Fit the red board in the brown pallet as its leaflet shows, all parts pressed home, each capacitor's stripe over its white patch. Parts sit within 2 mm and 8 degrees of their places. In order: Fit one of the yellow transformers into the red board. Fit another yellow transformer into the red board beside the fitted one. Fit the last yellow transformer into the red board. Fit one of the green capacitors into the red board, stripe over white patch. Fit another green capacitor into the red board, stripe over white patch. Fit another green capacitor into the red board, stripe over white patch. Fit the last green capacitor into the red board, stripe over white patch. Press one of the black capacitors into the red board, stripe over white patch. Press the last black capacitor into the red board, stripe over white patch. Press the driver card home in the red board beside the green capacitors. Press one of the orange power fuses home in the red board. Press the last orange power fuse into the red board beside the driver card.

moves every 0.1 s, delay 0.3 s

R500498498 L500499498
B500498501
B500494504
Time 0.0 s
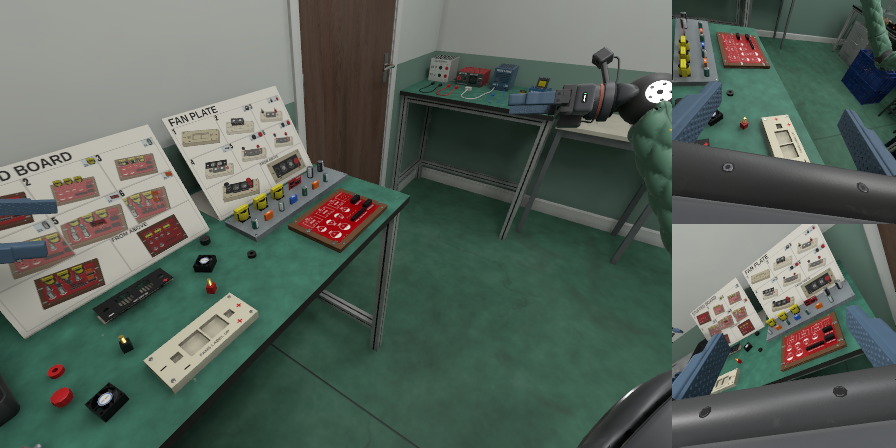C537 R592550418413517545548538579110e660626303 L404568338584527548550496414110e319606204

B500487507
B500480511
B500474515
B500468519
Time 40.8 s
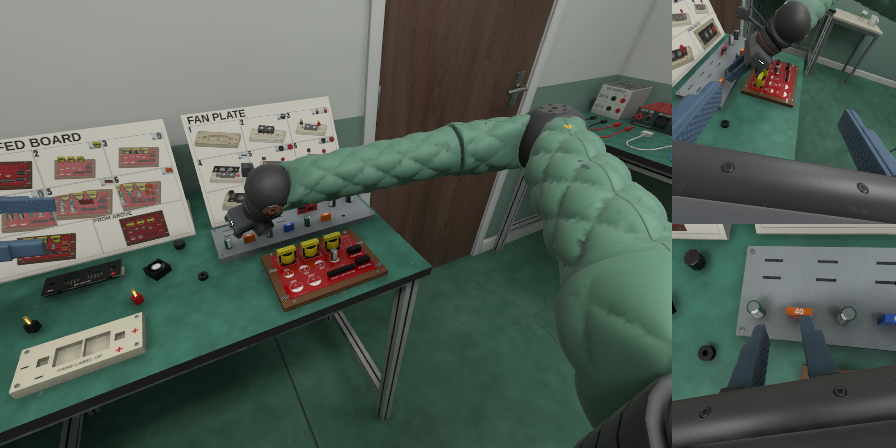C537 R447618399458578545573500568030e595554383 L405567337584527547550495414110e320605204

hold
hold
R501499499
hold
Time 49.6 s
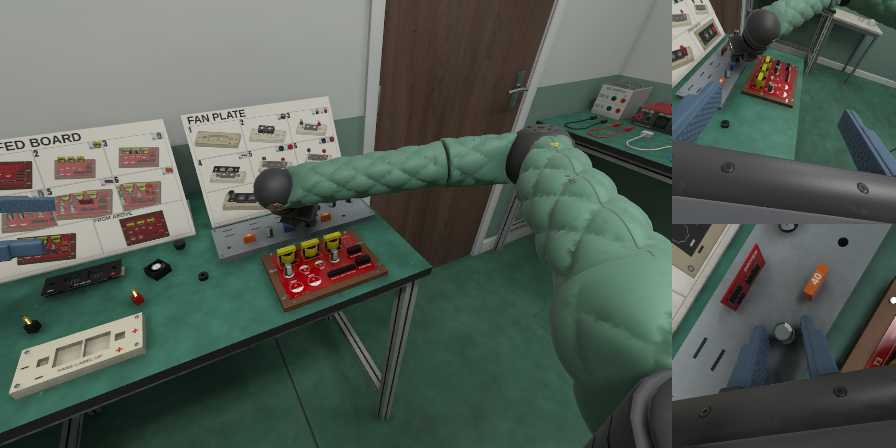C537 R484629424523579557593500462031e596563383 L405567337584527548550496414110e320605203

R501493499500499500500
R501488500500497500500
R501485500500492500500
R501484499500486500500e510489497
R501483496500483500500
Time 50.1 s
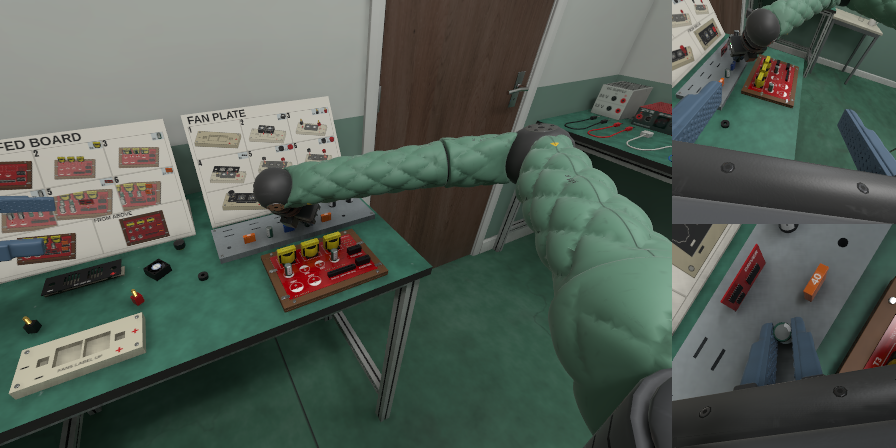C537 R484627424523579558593500463015e597562383 L405567337584527548550496414110e320605203

R502483494500481501500
R503485490500481501500
R504489487500481500500
R504492484500480500500
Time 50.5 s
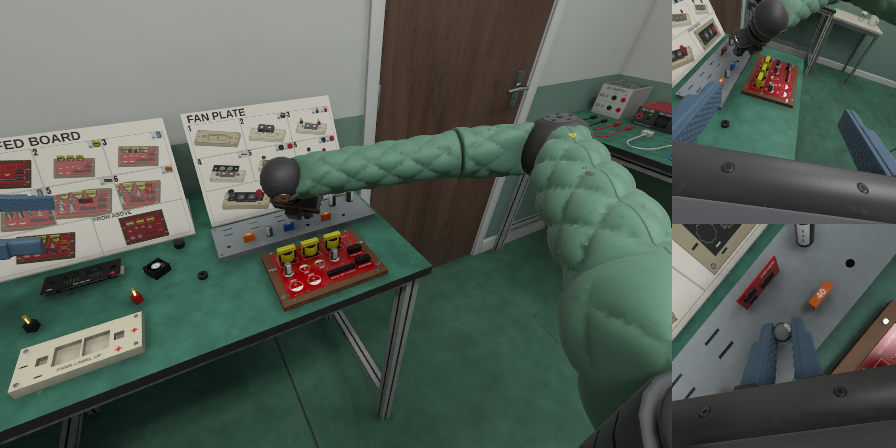C537 R484620423511578561599500483015e605557380 L405566337584527548550496414110e320605204

R504495483500480500500
R504498482500481500500e522499490
R504499482500481500500e522499490
R504499482500481501500e522500489
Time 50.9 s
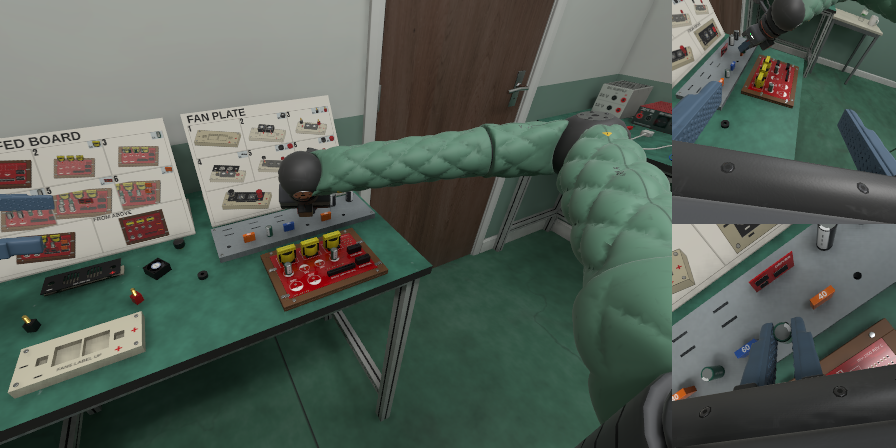C537 R485617419495579562600500508015e613556376 L405566337584527548550496414110e320605204

R505500482500480501500e522502488
R505498482500480500500e520501488
R505498482499481500500e520500488
R504499481499481500500e518499488 Le500502504
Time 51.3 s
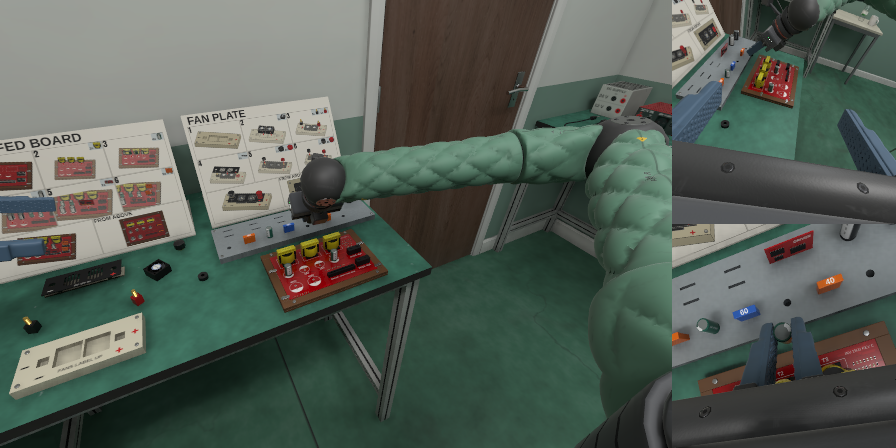C537 R487617411478578558594500535015e623556371 L405567337584527548550496414110e320605204

R504499481500480500500e517499488
R504499481500480500500
R505498482500481501500
R505499482500481501500
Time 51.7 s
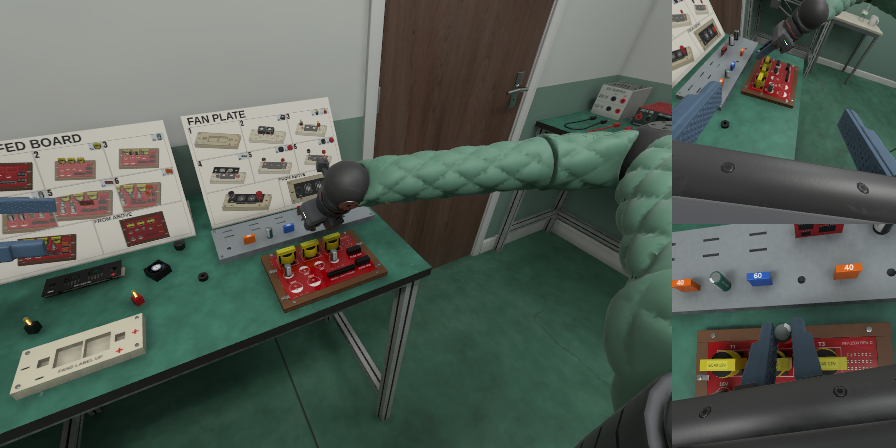C537 R488617403461579548578500563015e635555363 L405567337584527548550496414110e320605204

R504499481500480500500
R504500481500480500500
R504502482500481500500
R504507485500481500500e504498496 Le501503504
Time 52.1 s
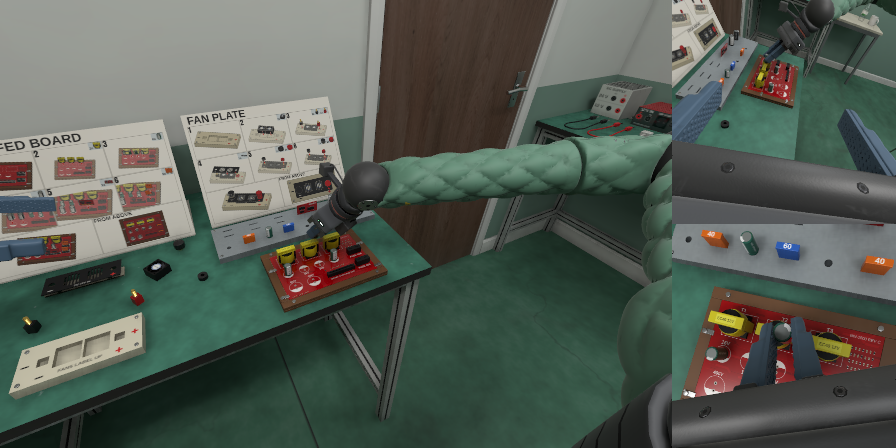C537 R490617396450578537560500580015e641555359 L405567337584527548550496414110e320605204

R503511486499480500500
R502513490499481500500
R501515494500482500500
R501514497501485500500
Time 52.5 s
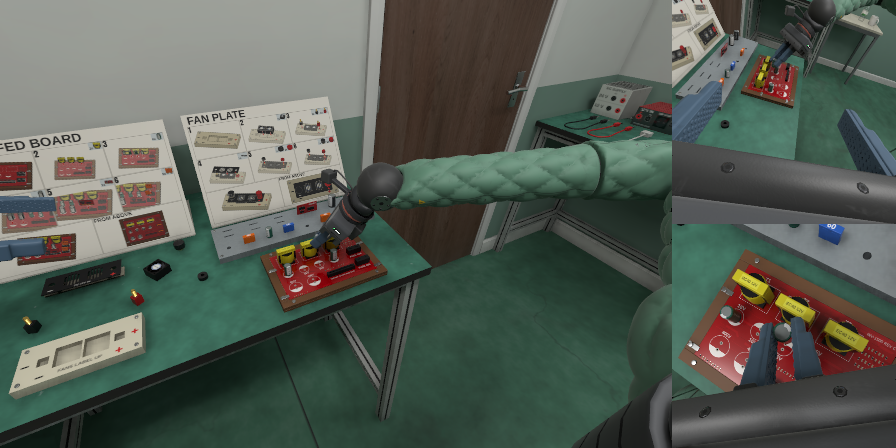C537 R491619389442578522534500594015e646555354 L405567337584527548550496414110e320605204

R500511498500489500500
R500505499
R500501498500498500500
hold
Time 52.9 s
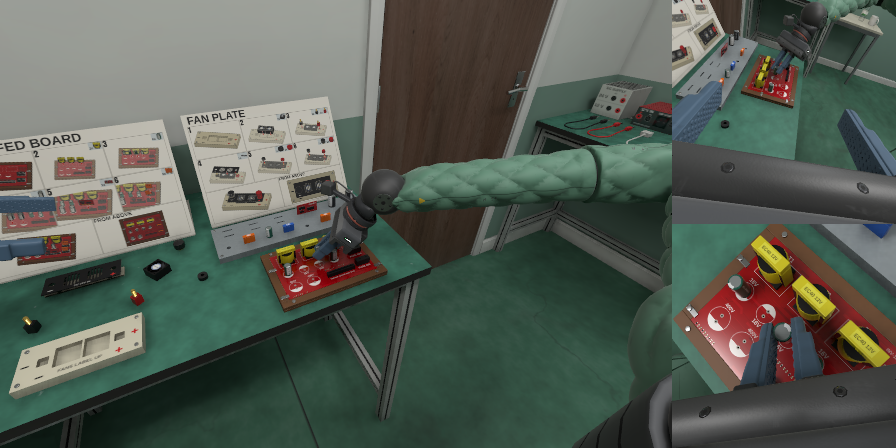C537 R492626387438578505508500600015e646557354 L405567337584527548550496414110e320605204

hold
hold
hold
hold
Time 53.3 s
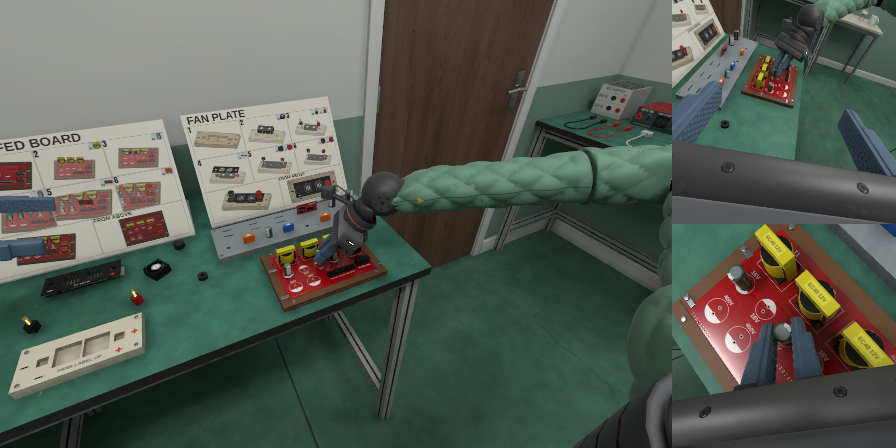C537 R492627387438578502504500600015e646557354 L405566337584527548550496414110e320605204

R499499498
hold
hold
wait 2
R501500500
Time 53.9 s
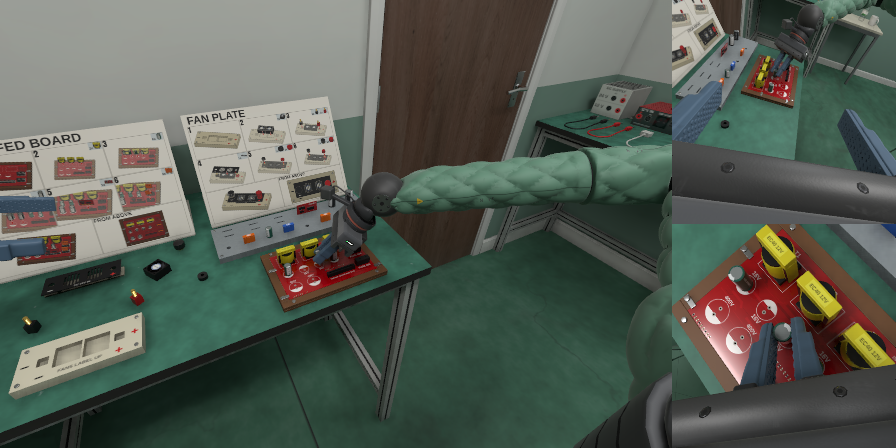C537 R492627386438578502504500600015e646557355 L405567337584527548550496414110e320605204

R501502500500501500500
R500503499
R500503499
R500504499
R500503499
R500501499
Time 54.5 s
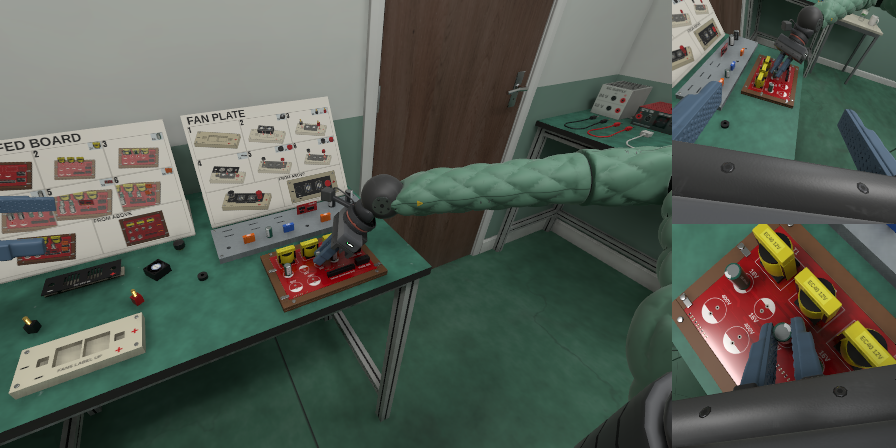C537 R492629387438578503505500600015e645558355 L405567337584527548550496414110e320605204

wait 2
R500500499
R500499499500500499510
R500499499500500499507
hold
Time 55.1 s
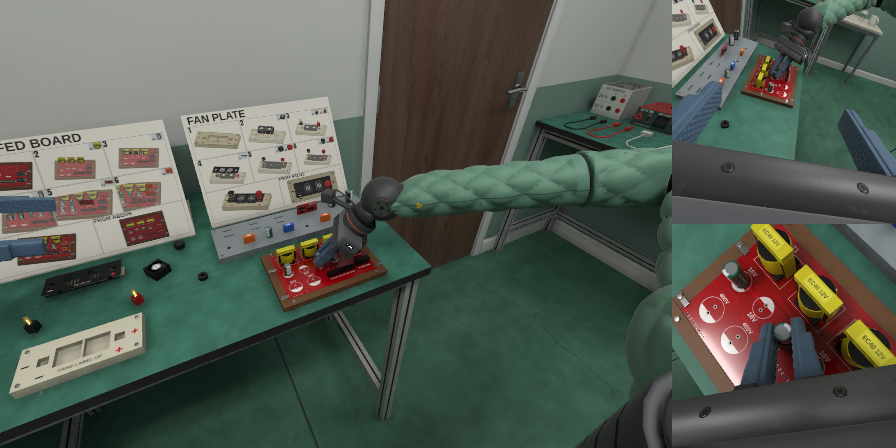C537 R492629387438578503505500600015e645558355 L405567337584527548550496414110e320605204

hold
R500496499
R500487499
R499476500
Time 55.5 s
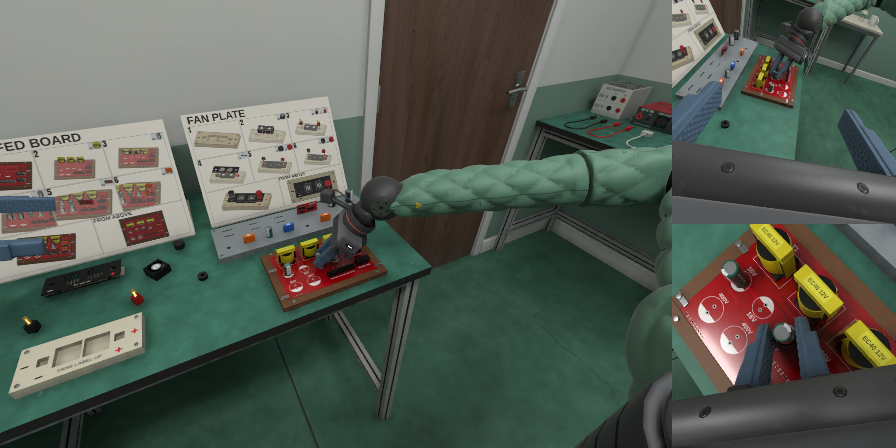C537 R492630387438579503505500600022e645558355 L405567337584527548550496414110e320605204

R490471506500498500500e489490509 Le501502504
R480474514500496500500e478489519
R468482522500495500500e466493528 Le502505505
R462492527500495500500e457498532
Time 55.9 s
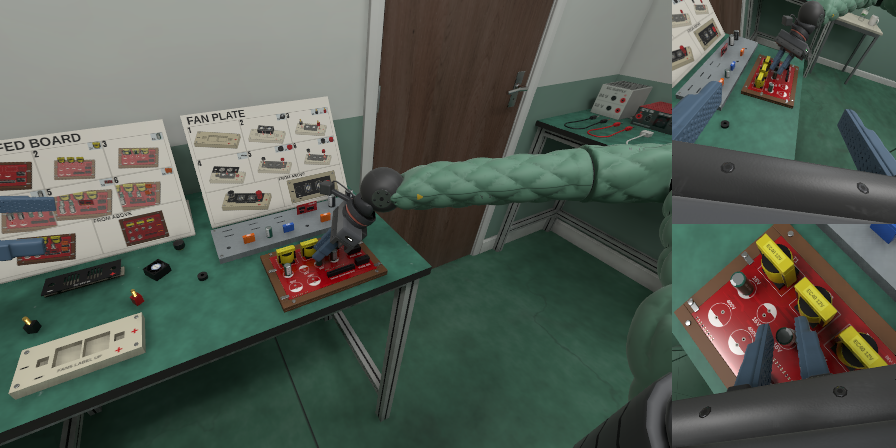C537 R491623387438579503505500600022e646557354 L405566337584527548550496414110e319605204

R460497529500495500500e454500532
R461497529501496500509e455500529
R462499527501496501500e454503527
R465502525501496501500e455507524
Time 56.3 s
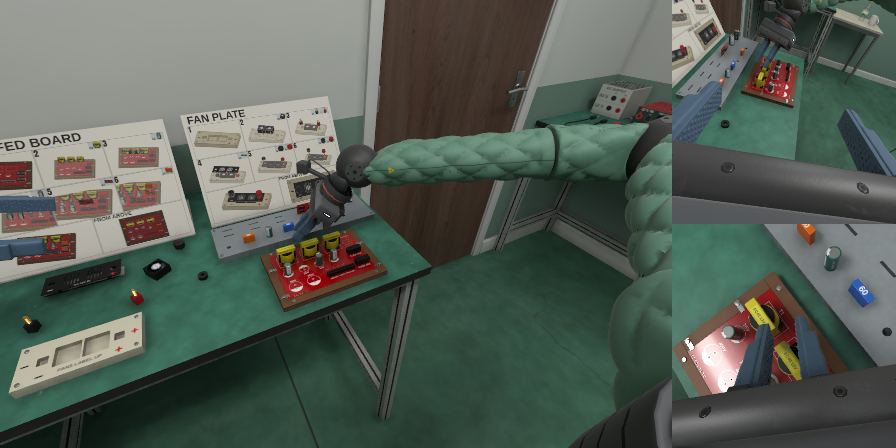C537 R477617397438579498498501600022e634553364 L405566337584527548550496414110e320605204

R473507520500496500500e465507518
R484511512
R493507506
R499500501501500501500
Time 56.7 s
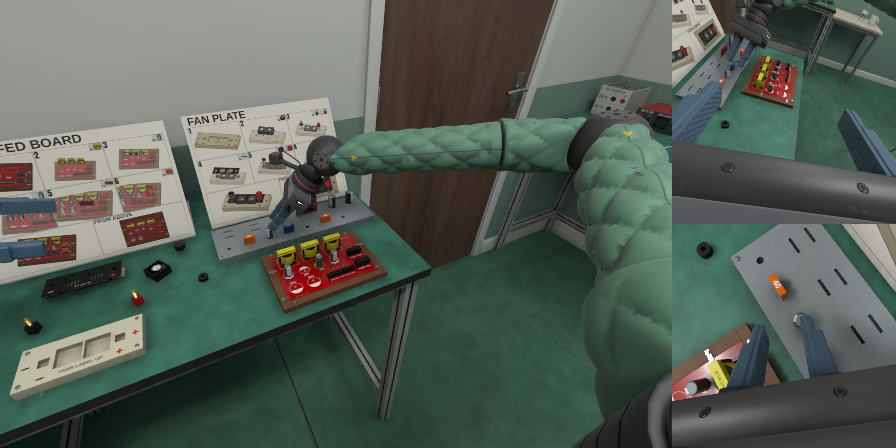C537 R462619409438578494491500600031e617554374 L405567337584527548550496414110e320605203

hold
hold
hold
hold
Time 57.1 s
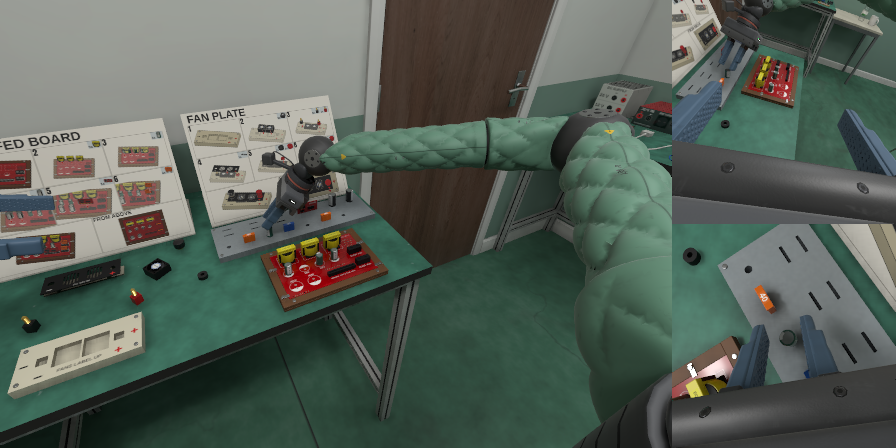C537 R459621411438578494490500599031e612555377 L405566337584527548550496414110e320605203

hold
R501499500
hold
hold
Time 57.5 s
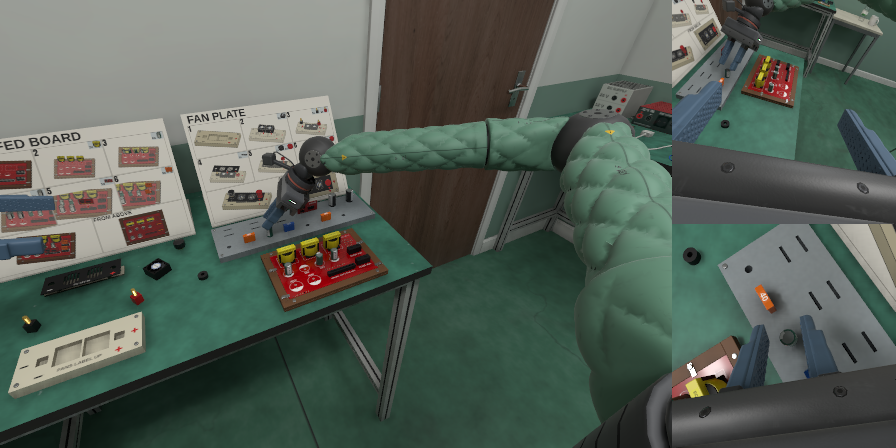C537 R459621411438578494490500599031e612555377 L405566337584527548550496414110e320605204

hold
R501507499e493502503 Le502499503
R501514499
R501516499
R501515499
R501508499
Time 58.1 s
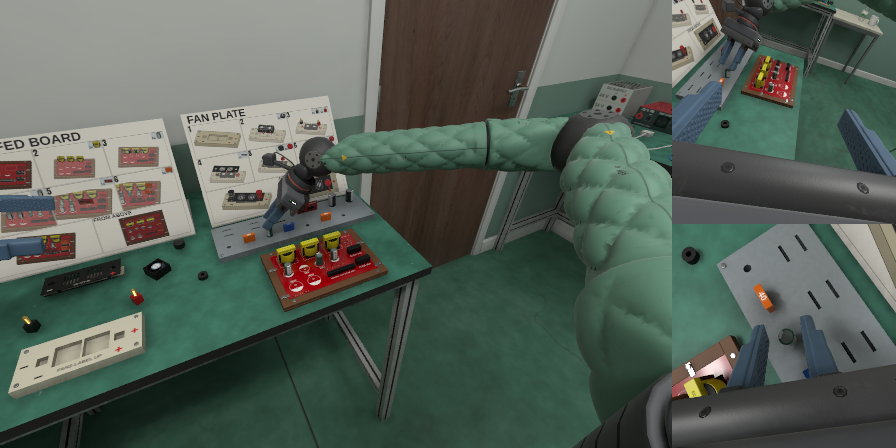C537 R459623411438578494490500599031e612555377 L405567337584527548550496414110e320605203

hold
hold
R500498499500500500469
hold
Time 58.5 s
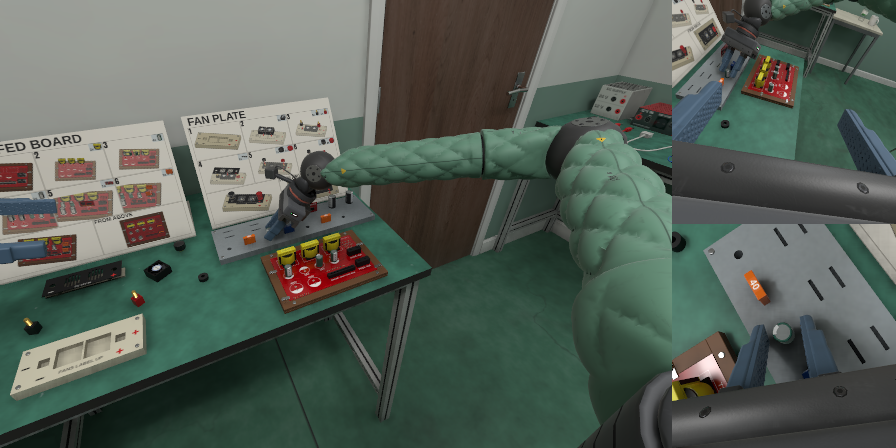C537 R459630411438578494490500599031e611558377 L405568337584527548550496414110e320605203

hold
hold
R501497499
R501493499500501500500
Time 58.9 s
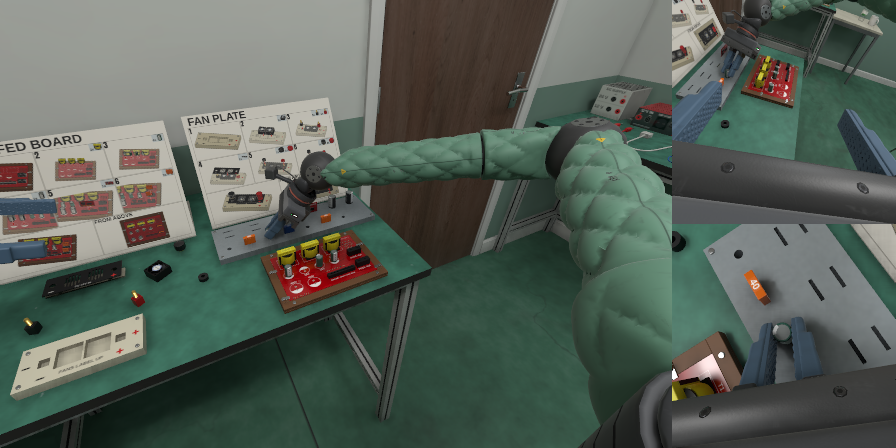C537 R459630411438578493490500599016e611558377 L405567337584527548550496414110e320605203

R501488499500503500500
R501486499500508500500
R501485499500514500500
R503484497501518500500
R504485496501520500500
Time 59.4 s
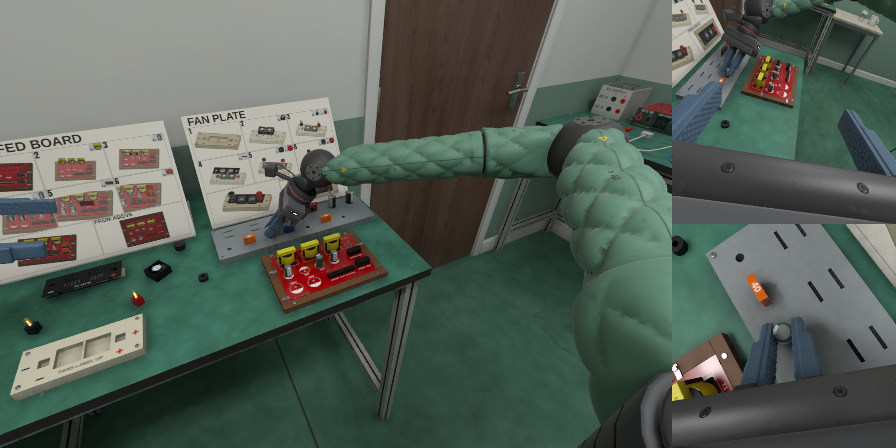C537 R459627411438578495493500600015e612556376 L405567337584527548550496414110e320605203

R505485494500520500500e501486499
R506487493500520500500
R508489491500520499500
R509491490500520500500
